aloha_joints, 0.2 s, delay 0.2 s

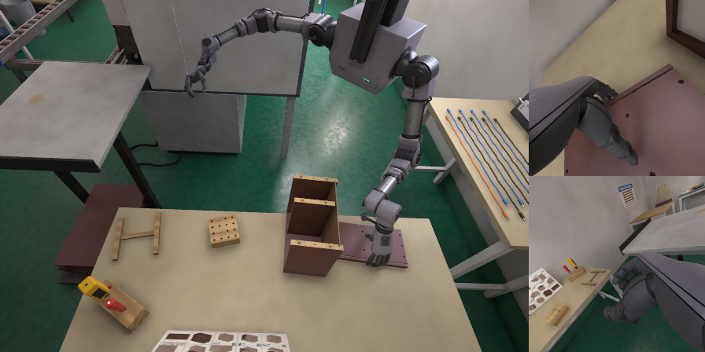R joints -11 82 76 152 -34 -8, 502 -577 1060, 41 77 -50, 88 -47 0, 42, tips 15 18 125, 23 76 126, 5 76 125, -13 76 122, -34 76 109. L joints 4 22 85 5 -71 43, 456 463 788, -15 -14 -98, -73 -65 20, 96, tips 15 12 123, 26 -106 124, 5 -107 125, -16 -107 122, -40 -102 103. Torso joints 506. Base. Camera 1103 424 1855, -46 -41 -79, -69 72 3
[0.068, 0.382, 1.492, 0.086, -1.235, 0.752, 1.00, 0.015, 0.012, 0.123, 0.026, -0.106, 0.124, 0.005, -0.107, 0.125, -0.016, -0.107, 0.122, -0.040, -0.102, 0.103, -0.198, 1.422, 1.335, 2.655, -0.600, -0.140, 0.44, 0.015, 0.018, 0.125, 0.023, 0.076, 0.126, 0.005, 0.076, 0.125, -0.013, 0.076, 0.122, -0.034, 0.076, 0.109, 0.506, 0.000, 0.000, 0.000]

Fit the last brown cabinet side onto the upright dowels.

[0.067, 0.381, 1.494, 0.084, -1.237, 0.754, 1.00, 0.015, 0.012, 0.123, 0.026, -0.106, 0.124, 0.005, -0.106, 0.126, -0.016, -0.103, 0.123, -0.040, -0.103, 0.103, -0.200, 1.424, 1.334, 2.659, -0.601, -0.143, 0.44, 0.015, 0.018, 0.124, 0.023, 0.076, 0.126, 0.005, 0.075, 0.125, -0.014, 0.076, 0.122, -0.035, 0.076, 0.109, 0.506, -0.009, -0.008, 0.000]
